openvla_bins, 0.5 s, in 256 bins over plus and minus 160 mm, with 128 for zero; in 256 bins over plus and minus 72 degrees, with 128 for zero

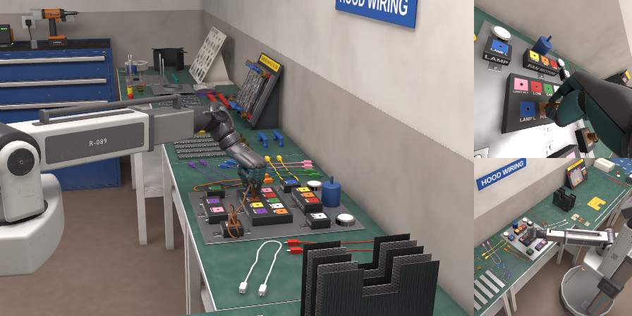R 46 88 1650, 2 97 23, 92 8 -39, 0, tips 15 38 121, 16 61 122, 7 32 70, -8 29 64, -17 31 57. Base. Camera 678, 0 -95 -33

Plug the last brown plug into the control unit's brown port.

127 131 130 128 128 128 0 128 129 127 128 127 127 128 128 128 128 128 128 128 128 128 128 128 128
